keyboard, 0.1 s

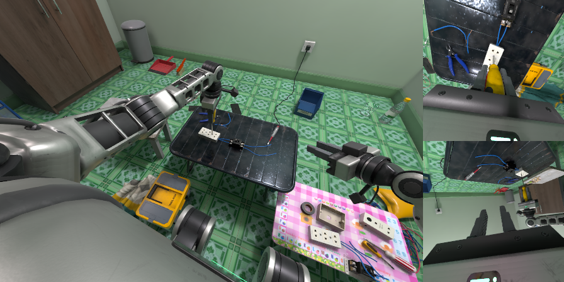R 314 383 293, -36 46 81, -92 0 -40, 28. L 2 478 526, 0 100 1, -32 1 -95, 27. Base. Head 26 51. Camera 890, 0 77 64, 100 0 0

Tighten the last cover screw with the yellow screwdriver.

L> e12 x26
